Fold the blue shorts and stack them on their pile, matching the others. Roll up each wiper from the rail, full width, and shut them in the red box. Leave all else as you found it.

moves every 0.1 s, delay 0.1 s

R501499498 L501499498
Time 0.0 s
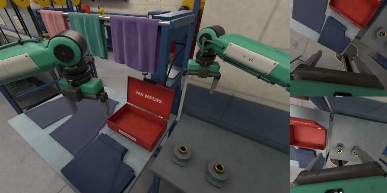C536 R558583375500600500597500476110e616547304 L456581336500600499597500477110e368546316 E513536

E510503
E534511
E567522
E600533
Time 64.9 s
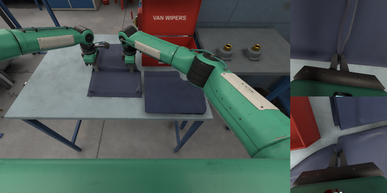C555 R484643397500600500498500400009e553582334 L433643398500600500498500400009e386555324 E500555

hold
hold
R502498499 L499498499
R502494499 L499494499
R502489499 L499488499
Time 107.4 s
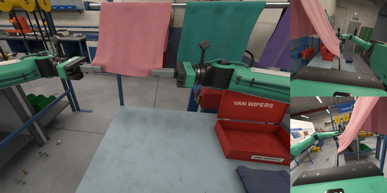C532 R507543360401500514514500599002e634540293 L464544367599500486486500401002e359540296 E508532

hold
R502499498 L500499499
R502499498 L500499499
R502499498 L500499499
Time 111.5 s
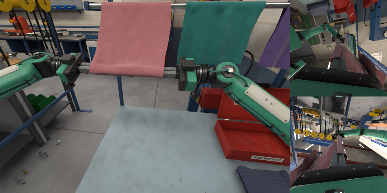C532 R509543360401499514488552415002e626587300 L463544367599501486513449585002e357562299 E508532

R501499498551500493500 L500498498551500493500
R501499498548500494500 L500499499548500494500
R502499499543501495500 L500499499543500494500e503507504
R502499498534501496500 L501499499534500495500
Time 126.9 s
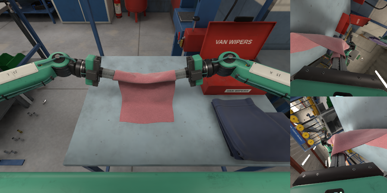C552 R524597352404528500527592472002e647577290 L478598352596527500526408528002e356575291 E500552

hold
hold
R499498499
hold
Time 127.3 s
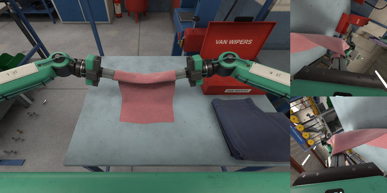C552 R524597352404528500527592472002e647577290 L478597353596527500526408528002e356575291 E500552

R500499499
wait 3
R500504503500500499500 L500504503500500501500
R500509509500500498500 L500509509500500502500
R500515515500500497500 L501515515500501504500
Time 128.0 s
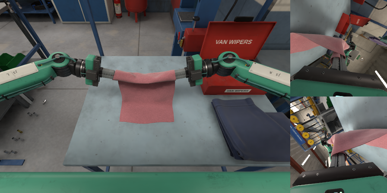C552 R524598353404529500527592472002e646577292 L478599354596528499527408528002e357575293 E500552

R500519519500500496500e490501514 L501519519500500505500e511500516
R500521521500500495500 L501520521500500505500
R500521521501501495500 L500520521501500505500
R500521521501501495500 L500521521501500505500
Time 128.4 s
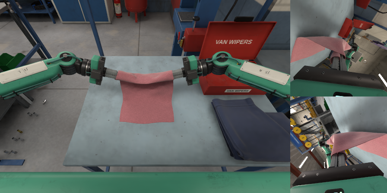C552 R524606362406534500533590472002e642579297 L479607362594534499533410528002e361576299 E500552

R500521520500500495500 L500521520500500505500
R500521521500500494500 L500521521500500505500
R500521521500500495500 L501520522500500505500
R500521521500501495500 L501520521500500505500
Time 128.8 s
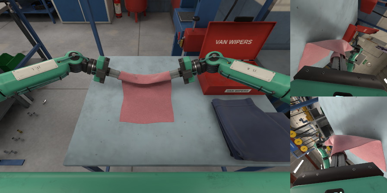C552 R524616371409541500539588472002e636581303 L479616371591540498539412527002e367579305 E500552

R500521521500501495500 L500521521501499506500e516501517
R500520521501500495500e483502516 L500521520501499505500e516502516
R500520521501500496500e482503516 L500519521501500504500
R500520521501500496500 L500520521500500504500
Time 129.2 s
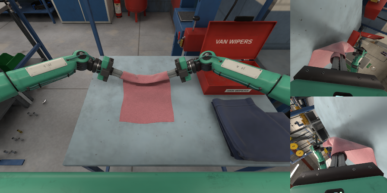C552 R525625380411546500545585472002e630582309 L479625380588547499545415527002e374580311 E500552

R500521521501500496500 L500521521501500504500
R500521521501500497500 L501520521501500504500
R499520520501500497500 L501519520501500503500
R499516516501500497500 L500515517501500503500
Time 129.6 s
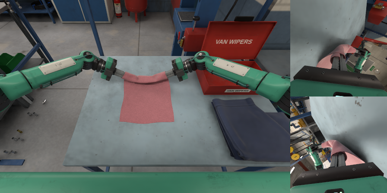C552 R525634389414550501548583473002e622586314 L479634390586551498550417526002e382583316 E500552

R500510511 L499511512
R501505505500500498500 L500505506
R500501501500500499500
hold
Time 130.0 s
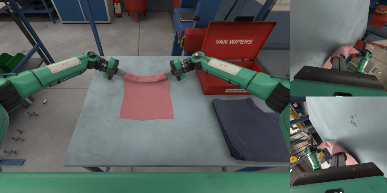C552 R525638394415553501551582474002e619587316 L479639394585553499551418525002e385585318 E500552

hold
R500499499500500500514 L500499499500500501514
R500499499500500500507 L500499499500500501507
hold
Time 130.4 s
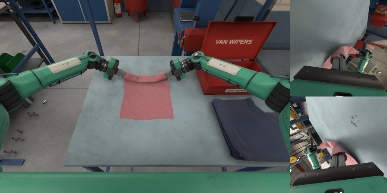C552 R525638394415553501551582474010e619587316 L479639394585553499552418525012e385584318 E500552

R500499499500500500497 L500499498500500500497
hold
R500499499500500500506 L500499499500500500506
hold
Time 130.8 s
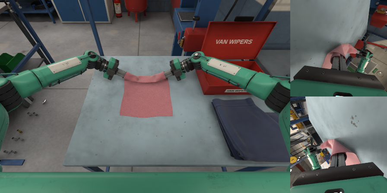C552 R525638394415553501551582474002e618587316 L479639394585553499552418525002e385584318 E500552

L500499499
hold
R501498499 L498498499
R503497499 L497497499
R506495499 L495495499
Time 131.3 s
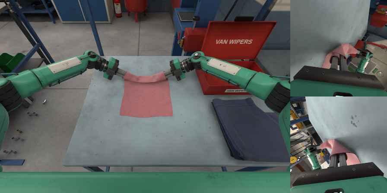C552 R525638394415553501551582473006e619587315 L479638394585553499552418525006e385584318 E500552

R508494499 L493494499
R509493499 L491493499
R509493499 L490493499
R509493499 L491494499
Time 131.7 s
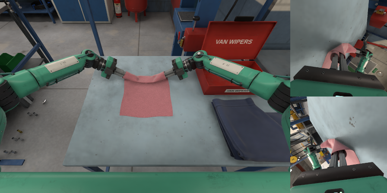C552 R528636394415553501551582473006e621586314 L476636394585553499552418525006e383583317 E500552

R509493499 L491494499
R509493499 L491493499
R509493499 L491493499e498495500
R509493499 L491493499
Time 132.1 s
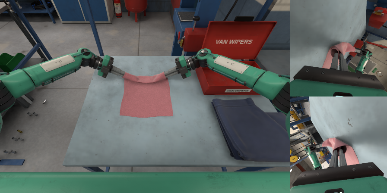C552 R532634394415553501551582473006e623584313 L472634394585553499552418525006e380581316 E500552

R509493499 L491493499
R508494499 L492494498
R507495499e501495501 L494495498
L496497499
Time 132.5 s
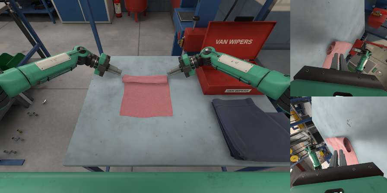C552 R536631394415553501551582473006e625583312 L468632394585553499552418525006e378580315 E500552

hold
hold
hold
R500498500501500496540 L501497500501500503540
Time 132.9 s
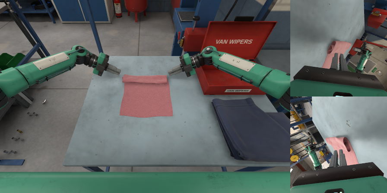C552 R536631394415553501551582473006e625582312 L467631394585553499552418525006e378580315 E500552

R501496502501499492540 L501496503501501507540
R500495505502498488540 L502495506502502512537
R499497507502497485527 L503497507502502515500
R498498508503497483500 L504497507502502516500
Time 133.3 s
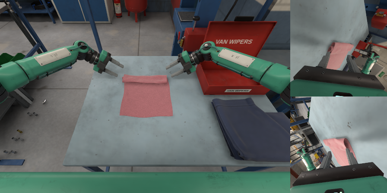C552 R536630396424565500564573477057e623575316 L468630397575566498564427522056e381574319 E500552

R498498508503498483500 L504498507502502517500
R497499507503497483500 L506498507503503517500
R497500506502497483500 L507499507503503517500e524477517
R495500505502497483500 L507501506502502517500e526478517
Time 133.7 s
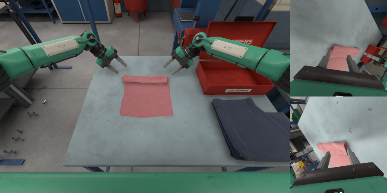C552 R535630400443582500581556482057e616566322 L470630400557582498581444516056e389564325 E500552

R495501505503498483500 L508501505502502517500
R493502505503497483500 L510502504502503516500
R490503505502496483500 L513503504502504516500
R484505505501495483500e459486518 L517505504502505517500
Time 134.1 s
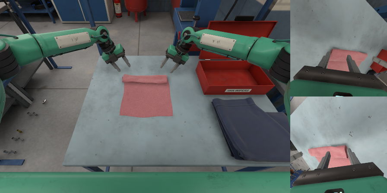C552 R532631402464593500593535487057e606559328 L474631403536593499593464511056e400556331 E500552

R481508504501495484500 L520508504501505517500
R480510503501495484500 L520511504501505516500
R481512503502495483500 L518513503502505516500
R486513501502495484500 L512513501502505516500
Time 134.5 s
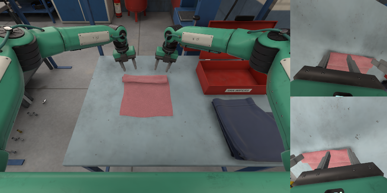C552 R524635404488599499599512495057e588555334 L482636405513599499599487503056e418553336 E500552

R492514500501496487500 L507513500501504514500
R498514498501498492500 L503513498501502508500
R500513496 L501513497
R501507497 L499508497
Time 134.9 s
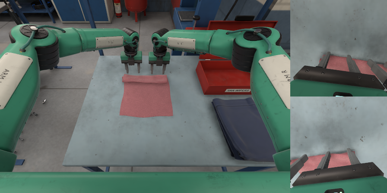C552 R522641404500600500600500499057e580557336 L484641405500600500600500499056e426555337 E500552

R500502498 L500502498500500500500
hold
hold
hold
R500498496 L499499496
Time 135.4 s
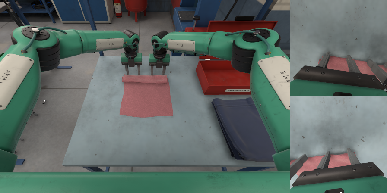C552 R522642404500600500600500499057e580557336 L484642405500600500600500499056e426555337 E500552

R499498493500499500500 L499499492
R500497490 L499498489
R500496487 L500497486
R500495485 L500496485e495492499
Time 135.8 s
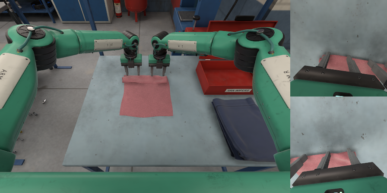C552 R522641401500600500600500499057e583555335 L484642401500600500600500499056e423554337 E500552

R500496485 L500495485e495493499
R501497485 L500496485
R501499485 L500499485
R500498486 L500498486
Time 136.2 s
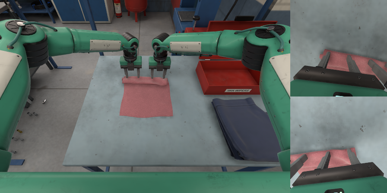C552 R522640395500600501600500500057e587553335 L484641395500600500600500499056e420550336 E500552

R500499485 L500499485
R500499484 L500499484
R500499485 L499499485
R500499488 L499499488
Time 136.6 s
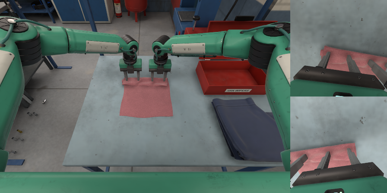C552 R522640389500600500600500499057e590552334 L484641389500600500600500499056e416549335 E500552

R500499491 L500499491
hold
hold
hold
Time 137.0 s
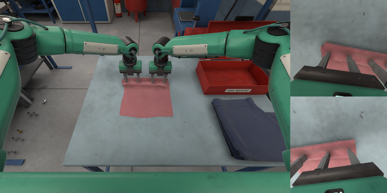C552 R522640387500600500600500499057e591551333 L484641387500600500600500499056e415548335 E500552

hold
R500499494 L500499494
R500499488 L501499489
R500499483 L501499483
R500498480499500500500e505494498 L500498480
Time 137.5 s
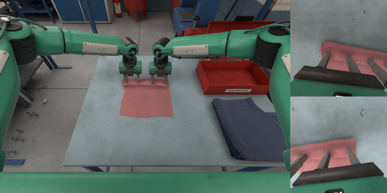C552 R522640384500600500600500500057e593550333 L484641384500600500600500499056e414547335 E500552

R500496479 L499496479500500501500
R500492481 L500493481
R500488491 L500488492
R500484504 L500484504
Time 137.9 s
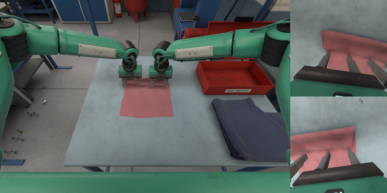C552 R522639376500600500600500499057e596547332 L484640377499600500600501499056e411544334 E500552

R500488513 L500487512
R500494516 L500493516
R500497519 L500498519e512505504
R500498521 L500499521
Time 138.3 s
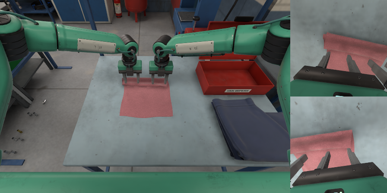C552 R522635382500600499600500499057e593547333 L484635382500600500600500499056e414544334 E500552

R500499521 L501498521
R500500520 L500499520
R499503518 L500503518
R500506516 L499507516
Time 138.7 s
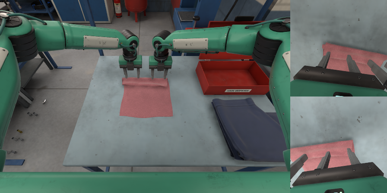C552 R522635391500600499600500499057e588550334 L484636392499600500600501499056e418547336 E500552

R500508512 L500508512
R500508508 L501507508
R500505503 L500505503
hold
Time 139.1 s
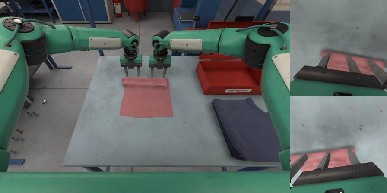C552 R522639396500600499600500499057e586553335 L484639396499600500600501499056e421550336 E500552

hold
hold
R500499503 L500498502
R500499506 L500499506
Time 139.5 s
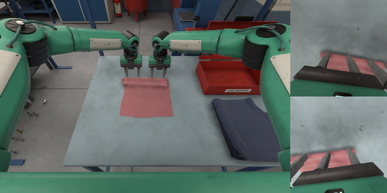C552 R522639396500600499600500499057e585553335 L484639397499600500600501499056e421550337 E500552

R500500508501501500500 L500500508500501499500
R500501509 L500500509
R500503507 L500502506
R500505504 L500505503
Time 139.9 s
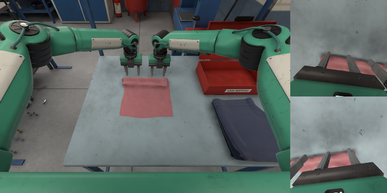C552 R522639400500600500600500499057e583555335 L484640401500600500600500498056e423552337 E500552

R501508501 L499508501
R500508498 L500508499
R500506493 L500506494
R500502489 L500502489
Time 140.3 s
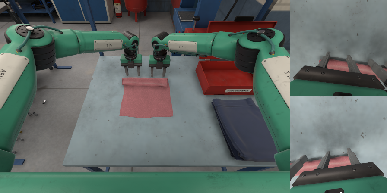C552 R522643400500600500600500499057e583557335 L484643401500600500600500498056e424554337 E500552

R501496489 L499496488
R500491490 L500491489
R500490491 L500490491
R500491491e502492499 L500491491
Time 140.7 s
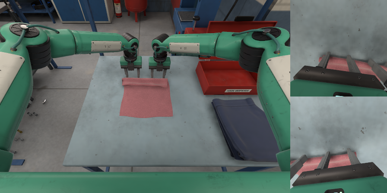C552 R522641397500600500600500499057e586554335 L484642397500600500600500498056e420552336 E500552

R500492490 L500492490e498492499
R500492489 L500493489e498492499
R500495488 L500494488e497495499
R501497488 L500497488
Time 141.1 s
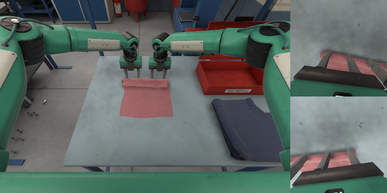C552 R522639393500600500600500499057e588551334 L484639393500600500600500498056e418548336 E500552

R500498490 L500498491
R500498493 L500499493
L500499495
R500499498
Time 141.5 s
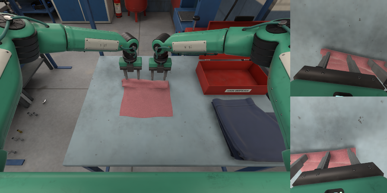C552 R522638389500600500600500499057e590550334 L484638390500600500600500498056e417547335 E500552

hold
hold
R500499497 L499500496
R500499494 L499500494
R500499491 L499500491
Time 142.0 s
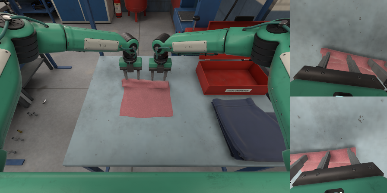C552 R522638389500600500600500498057e590550333 L484639389500600500600500498056e416547335 E500552

R500499490500499500500 L500501489500499500500
R500500489 L500502488
R500500488 L500501488
R500500488 L500501488
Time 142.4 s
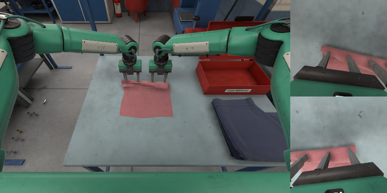C552 R522638385500600500600500499057e592549333 L484639385500600500600500499056e414546335 E500552

R500500488 L500501487
R500500488 L500500488
R501500488 L500500488
R500501490 L500500490
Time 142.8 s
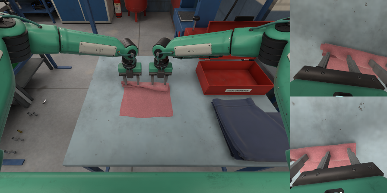C552 R522639380500600500600500499057e594548332 L484640380500600500600500499056e412545334 E500552

R500500493 L500500493
R500500496 L500499496
R500499498
hold
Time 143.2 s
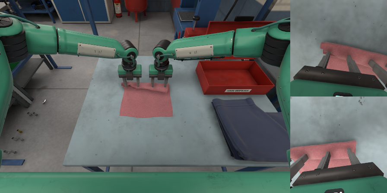C552 R522639378500600500600500499057e595548332 L484640378500600500600500499056e411545334 E500552

hold
R500499498 L500500495
R500499496 L500501491
R501499495 L500502486501500501500
R501498494 L500503483
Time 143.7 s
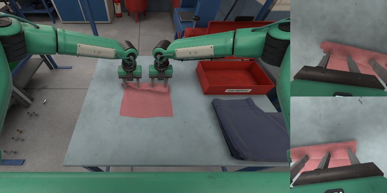C552 R522639377500600500600500499057e595548332 L484641375500600500600500499056e411544333 E500552

R500498493 L500502481
R500498493 L500500481
R500495495 L500494485
R500491498 L500488492e500492499
